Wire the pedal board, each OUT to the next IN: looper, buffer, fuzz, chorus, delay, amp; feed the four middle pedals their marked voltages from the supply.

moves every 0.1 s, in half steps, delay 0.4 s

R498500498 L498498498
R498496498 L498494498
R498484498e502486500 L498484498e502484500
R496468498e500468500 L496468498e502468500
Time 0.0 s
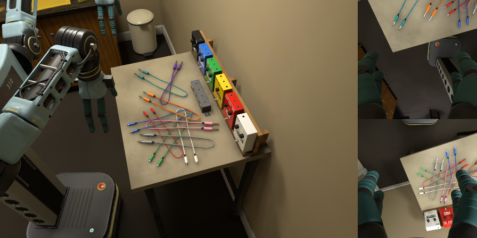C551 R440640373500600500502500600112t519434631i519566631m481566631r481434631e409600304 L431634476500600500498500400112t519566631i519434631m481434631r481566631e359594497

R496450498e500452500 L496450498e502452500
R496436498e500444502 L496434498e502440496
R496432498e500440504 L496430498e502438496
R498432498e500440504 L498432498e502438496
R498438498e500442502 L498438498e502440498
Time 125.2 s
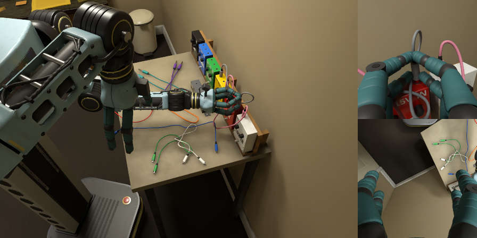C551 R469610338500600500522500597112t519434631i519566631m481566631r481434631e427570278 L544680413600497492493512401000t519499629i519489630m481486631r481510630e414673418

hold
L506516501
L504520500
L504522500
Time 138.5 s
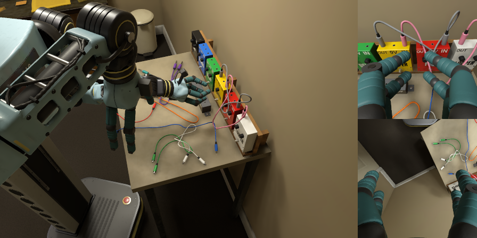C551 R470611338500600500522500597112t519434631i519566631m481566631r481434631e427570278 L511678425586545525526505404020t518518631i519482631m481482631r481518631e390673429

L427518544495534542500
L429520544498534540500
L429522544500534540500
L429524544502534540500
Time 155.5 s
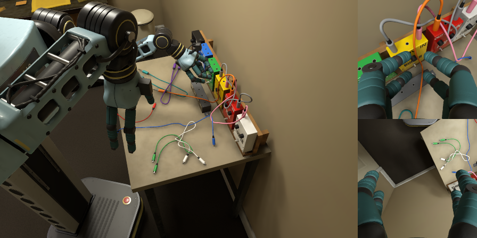C551 R471611339500600500522500597112t519434631i519566631m481566631r481434631e426570278 L517679449567571480469502405018t518517631i519483631m481483631r481517631e409666455

L469514561520532536500
L469516561520536534500
L469516561521538531500
L469516563521540527500
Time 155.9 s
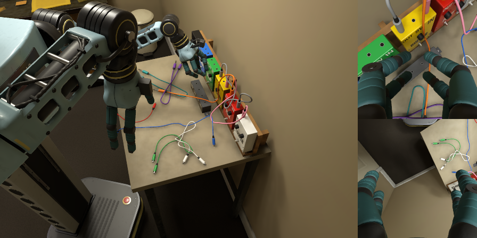C551 R471611339500600500522500597112t519434631i519566631m481566631r481434631e426570278 L512682458545587479456502410018t518517631i519483631m481483631r481517631e416658465

L469518561520544522500
L467520561518546518500
L467520561519548514500
L467522559517548512500
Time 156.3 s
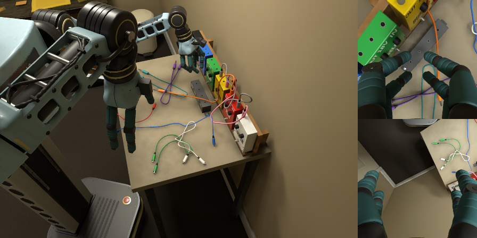C551 R471611339500600500522500597112t519434631i519566631m481566631r481434631e426570278 L507685468525595482439501421018t518517631i519483631m481483631r481517631e420651471

L469522559515550510500
L469522559513550508500
L469522557511550505500
L470524555510552503500
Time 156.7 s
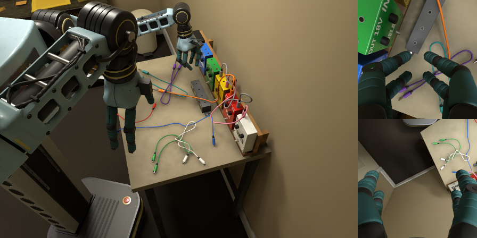C551 R471611339500600500522500597112t519434631i519566631m481566631r481434631e426570278 L502688478511599487421501439018t518517631i519483631m481483631r481517631e421646476

L472524555510552503500
L472528553508552503500
L472528553506552501500
L474532549504552500500
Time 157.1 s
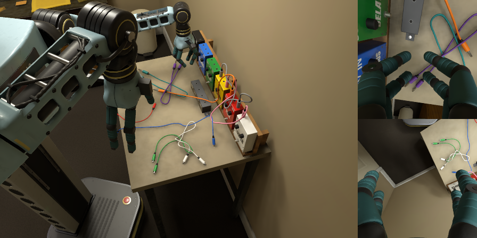C551 R471611339500600500522500597112t519434631i519566631m481566631r481434631e426570277 L498692488504600492407501463018t518517631i519483631m481483631r481517631e420642479

L475534547504554498500
L477538546504554500500
L480542538504552498500
L483544528502548500500
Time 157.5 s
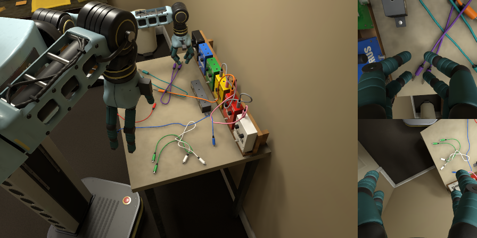C551 R471611339500600500522500597112t519434631i519566631m481566631r481434631e426570277 L493697496501600494400501491018t518517631i519483631m481483631r481517631e418640480

L486534517502534500500
hold
hold
hold
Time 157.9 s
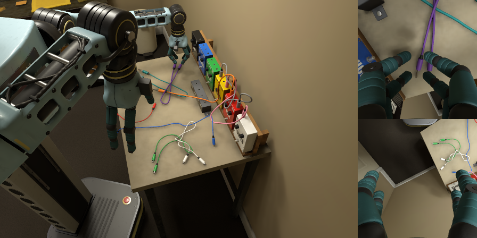C551 R471611339500600500522500597112t519434631i519566631m481566631r481434631e426570277 L490704503500600496402501520018t518517631i519483631m481483631r481517631e418639481

hold
hold
hold
hold
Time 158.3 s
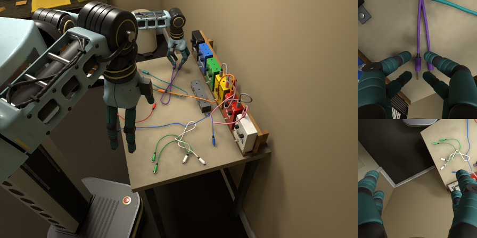C551 R471611339500600500522500597112t519434631i519566631m481566631r481434631e426570277 L489707505499600496405500531018t518517631i519483631m481483631r481517631e419639481

L498496498
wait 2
L500514500492502503500
L502532502483502506500
L504544504475500507500
L504546502475500507500
L502536500481500506500
L500526496
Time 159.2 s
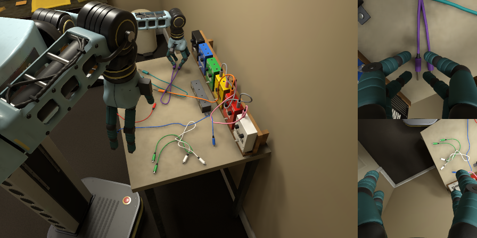C551 R470611339500600500522500597112t519434631i519566631m481566631r481434631e426570277 L489709505498600493405500531018t518517631i519483631m481483631r481517631e421640479

L505514494
L513508491
L521504488
L528500487
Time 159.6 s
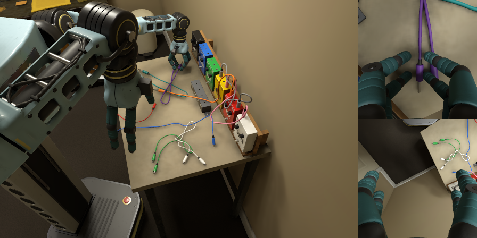C551 R471611339500600500522500597112t519434631i519566631m481566631r481434631e426570277 L490716506494598481405500531018t518517631i519483631m481483631r481517631e432640474

L523498489
L515492492r500500501
L502484496
L494474501502500498500
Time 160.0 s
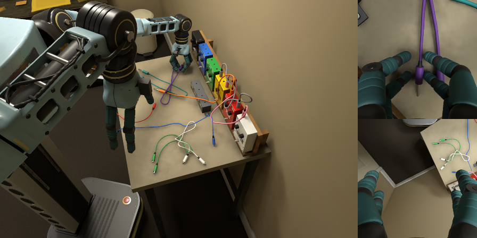C551 R470611339500600500522500597112t519434631i519566631m481566631r481434631e426570277 L493717505494598481405500531018t518517631i519483631m481483631r481517631e438639471

L484462502511500495500
L478452502521500492500
L478452498525500491500
L483456492523500493500
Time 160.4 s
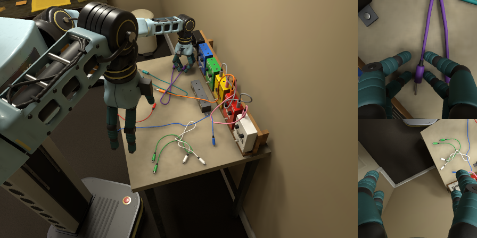C551 R471611339500600500522500597112t519434631i519566631m481566631r481434631e426570277 L495715504494598481405500531018t518517631i519483631m481483631r481517632e439638471

L489470491r500500499
hold
L496494496502502498500
hold
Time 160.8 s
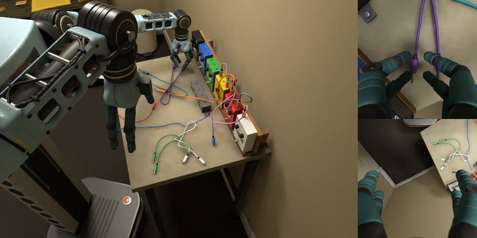C551 R470610339500600500522500597112t519434631i519566631m481566631r481434631e426570277 L493709505498600493405500531018t518517631i519483631m481483631r481517632e425640478

hold
hold
L501516494500510500500
L503536488500520502500
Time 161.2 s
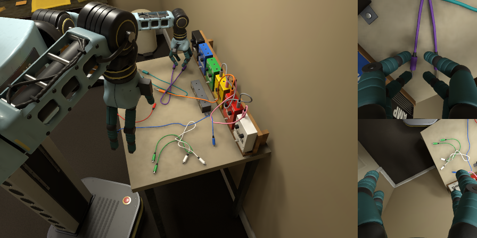C551 R471611339500600500522500597112t519434631i519566631m481566631r481434631e426570277 L493707504499600496405500532018t518517631i519483631m481483631r481517631e422639480

L505550489500522502500
L503552490500516500500
L500544496500510500500
L498532496
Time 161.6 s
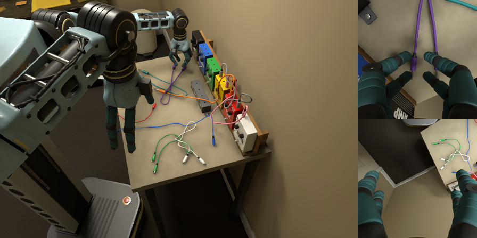C551 R470611339500600500522500597112t519434631i519566631m481566631r481434631e426570277 L493709504499600496407500536018t518517631i519483631m481483631r481517631e423640479

L498518498
hold
hold
Lt500495500i500504500m500505500r500496500
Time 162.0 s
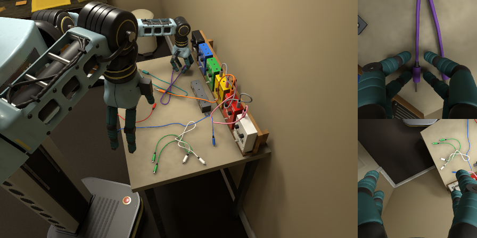C551 R471611339500600500522500597112t519434631i519566631m481566631r481434631e426570277 L493717503498600496409500542018t518517631i519483631m481483631r481517631e426642476

hold
Lt500495500i500504500
Lt500495500i500504500m500505500r500496500
Lt500495500i500504500m500501500r500501500
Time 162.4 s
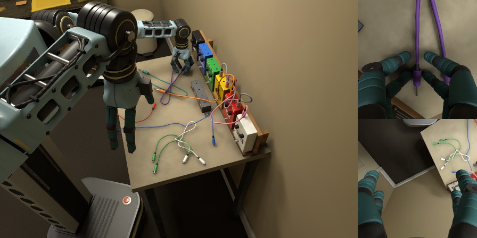C551 R471611339500600500522500597112t519434631i519566631m481566631r481434631e426570277 L493718503498600496410500543016t518516631i519484631m481484631r481517631e427643475

Lt500495500i500504500m500500499r500501500
Lt500495500i500504501m500500499
Lt500494500i500504500
Lt500494499i500505500
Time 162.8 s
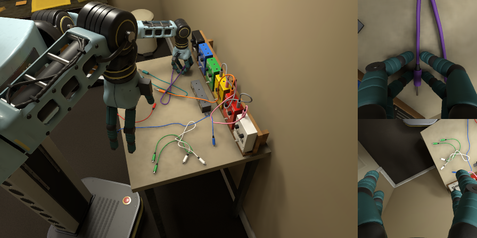C551 R471611339500600500522500597112t519434631i519566631m481566631r481434631e426570278 L494718503498600496410500543005t518509631i519488631m481487632r481514631e427643475

Lt500493499i500507499m500499500
Lt500496498i500504498m500501500r500499500
Lt500492496i500510496m500507498r500493498
Lt500488494i500517492m500514495r500486495
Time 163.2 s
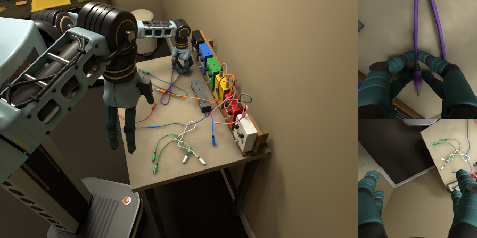C551 R471611339500600500522500597112t519434631i519566631m481566631r481434631e426570278 L493718503498600496410500543000t518506632i519490632m481486631r481515631e427643475

Lt500485493i500520490m500517493r500483493
hold
hold
L488486503500494498500t500482491i500525487m500520491r500481491
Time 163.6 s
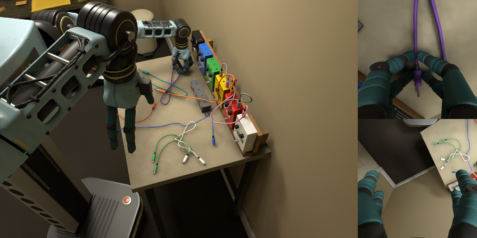C551 R471611339500600500522500597112t519434631i519566631m481566631r481434631e426570278 L493718503498600496410500543000t518506632i519490632m481488631r481513631e427643475

L477474507500486498500t500481490i500526486m500521490r500479490
L460458512500472500500
L444444512500462500500e433472539
L431434506500454500500
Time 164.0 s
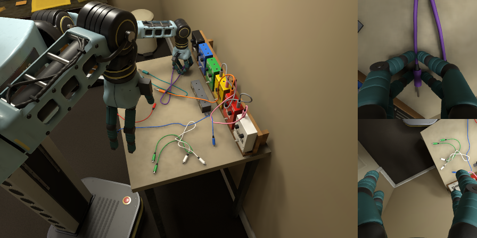C551 R471611339500600500522500597112t519434631i519566631m481566631r481434631e426570278 L493718503498600496409500542000t518506632i519490632m481488630r481512630e426643476

L419428501500450500500
L413428490498448500500
L406432479498448502500
L403440465500448502500
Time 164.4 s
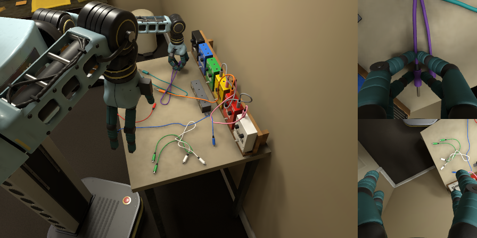C551 R471611339500600500522500597112t519434631i519566631m481566631r481434631e426570277 L486711505499600496403500525000t518506632i519490632m481488631r481512630e416639481

L405448451500448502500
L409460435500448502500
L416470424500446502500
L427480411500446502500
